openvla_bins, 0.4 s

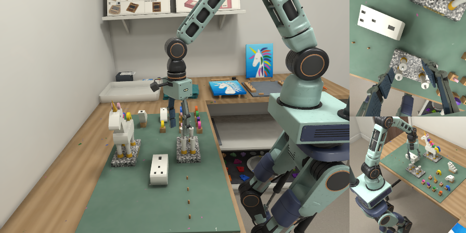R 16 35 890, 5 91 42, -59 -32 74, 70. Base. Camera 547, -4 -91 -42

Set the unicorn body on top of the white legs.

103 150 97 125 54 92 129 128 128 128
